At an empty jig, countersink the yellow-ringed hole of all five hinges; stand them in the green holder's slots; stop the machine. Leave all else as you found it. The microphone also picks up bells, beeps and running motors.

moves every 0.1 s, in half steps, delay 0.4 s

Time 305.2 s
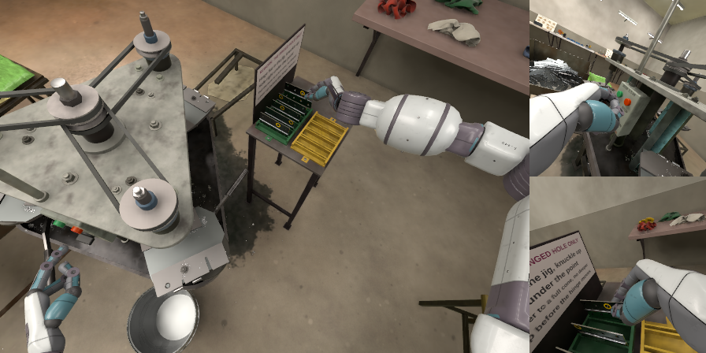C562 R558657429444572542556495583000t522548652i528565654m506565653e659595312 L407660272534550580587515453000t545404617i540364649m507450580e429652103

R499504499510498499500i501487495m500497499
R499508499
R500508500504500501500
R499512501
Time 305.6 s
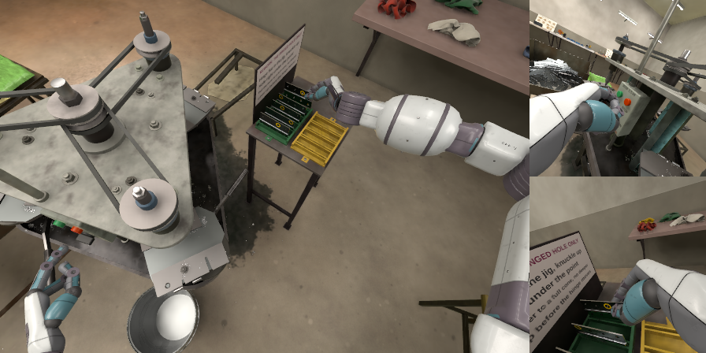C562 R558657429445571543556493583000t522548652i528565654m506565653e660595312 L407660272534550580587515453000t545404617i540364649m507450580e429652103

R499512501
R499512501
R499510501501500501500
R499512499503500503500
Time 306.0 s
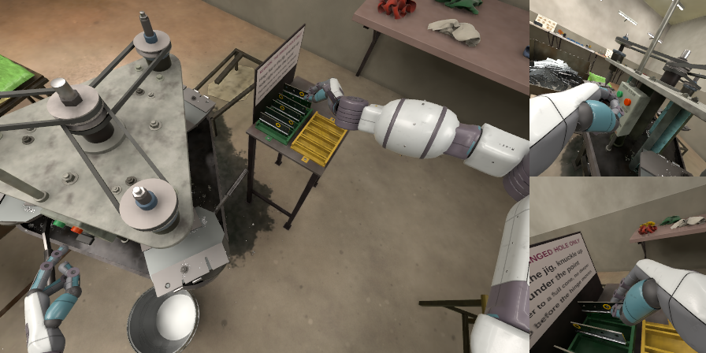C562 R558659429444570545555490583000t522548652i531565654m505565654e659596312 L407660272534550580587515453000t545404617i540364649m507450580e429652103

R500514497504500501500
R500500500500500500500
hold
R499500504t501516495m501495498
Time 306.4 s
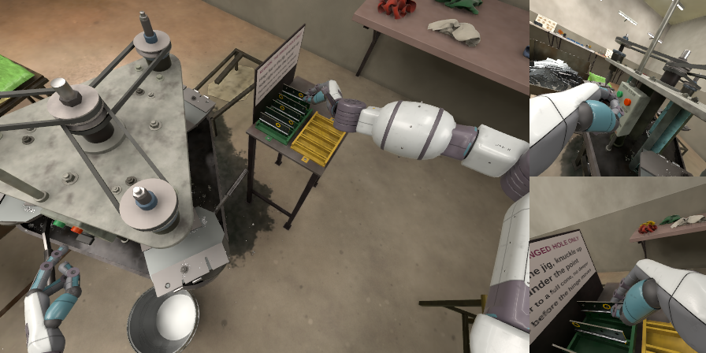C562 R558661429444569546555490583000t522548652i531564654m505566654e659596313 L407660272534550580587515453000t545404617i540364649m507450580e429651103

hold
hold
hold
hold
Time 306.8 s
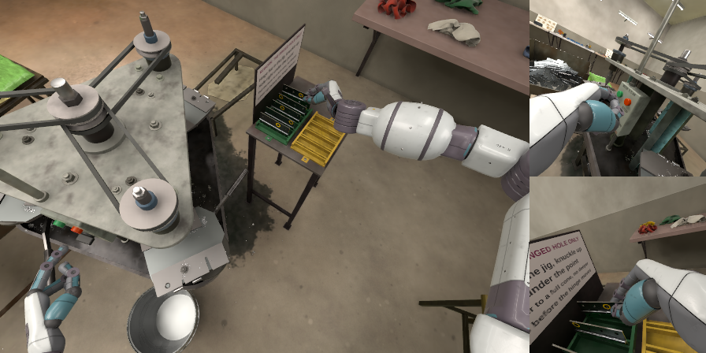C562 R558661429444569546555490583000t522548652i531564654m506566654e659596313 L407660272534550580587515453000t545404617i540364649m507450580e429652103

hold
hold
hold
hold
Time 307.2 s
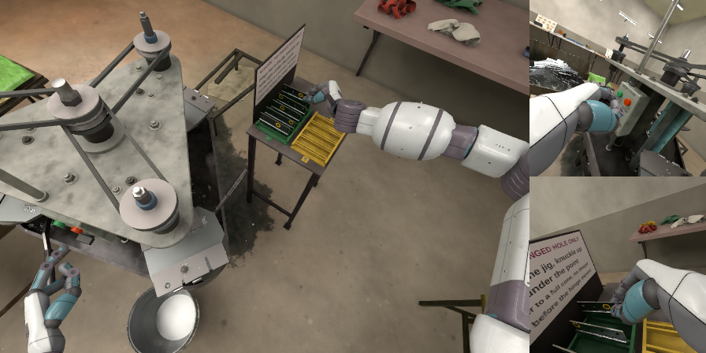C562 R558661429444569546555490583000t522548653i531565654m506566654e659596313 L407660272534550580587515453000t545404617i540364649m507450580e429652103

hold
hold
hold
hold
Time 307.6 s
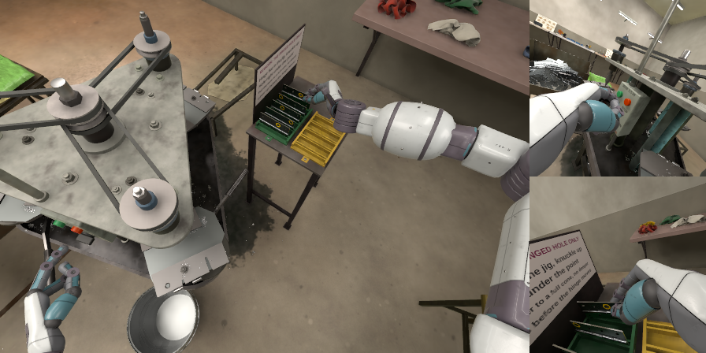C562 R558661429444569546555490583000t522548653i531565654m506566654e659596313 L407660272534550580587515453000t545404617i540364649m507450580e429652103

hold
hold
hold
Rt501516494m500494497
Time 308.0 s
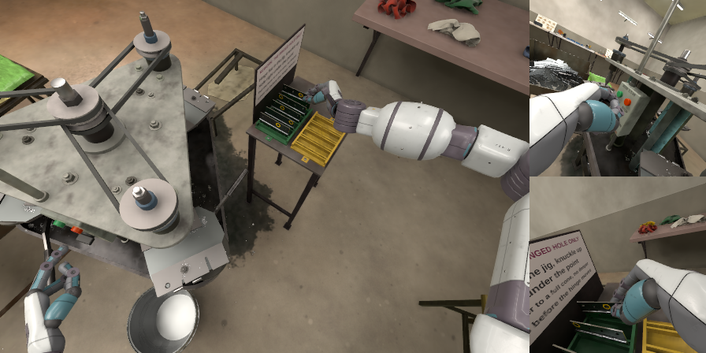C562 R558661429444569546555490583000t522548653i531565654m506566654e659596313 L407660272534550580587515453000t545404617i540364649m507450580e429652103

hold
hold
hold
R504498496501506507500
